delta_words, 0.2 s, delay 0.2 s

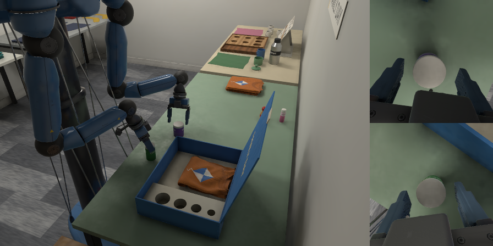R -175 793 1025, 30 94 13, 40 0 -92, 71. L -42 791 1217, -8 94 -32, -97 0 23, 83. Base. Camera 881, 0 55 83, 100 1 0

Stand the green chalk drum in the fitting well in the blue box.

R right 8 down 26 away 4 tipaway 0 L left 2 down 32 near 3 tipaway 0 B500500500
